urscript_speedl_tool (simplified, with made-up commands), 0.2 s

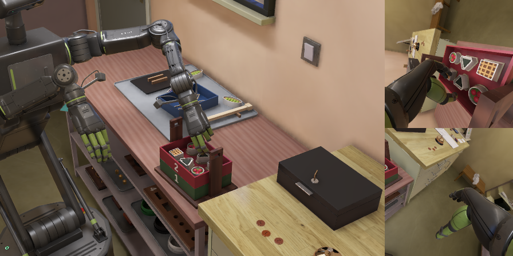R -276 834 1209, 0 100 0, 65 0 -76, 96, tips 15 -12 123, 21 106 124, 4 106 125, -13 107 122, -28 104 102. L 41 972 1428, 39 91 11, -10 -7 99, 49, tips 15 -15 124, 24 -79 126, 6 -79 126, -10 -41 66, -22 -39 59. Base. Camera 1108, 0 54 84, 100 0 0

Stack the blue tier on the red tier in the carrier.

right: speedl(in_tool([0.000, 0.000, 0.000, 0.00, 0.00, 0.00]), a=5)
right: rq_move(0)
right: set_thumb([0.000, 0.000, 0.000])
right: set_index([0.000, 0.000, 0.000])
right: set_middle([0.000, 0.000, 0.000])
right: set_ring([0.000, 0.000, 0.000])
right: set_little([0.000, 0.000, 0.000])
left: speedl(in_tool([-0.005, 0.047, -0.007, -0.08, 0.05, -0.03]), a=5)
left: rq_move(183)
left: set_thumb([0.000, -0.059, 0.000])
left: set_index([0.000, 0.066, 0.000])
left: set_middle([0.000, 0.062, 0.000])
left: set_ring([0.000, 0.000, 0.000])
left: set_little([0.000, 0.000, 0.000])
set_base([0.000, 0.000, 0.00])
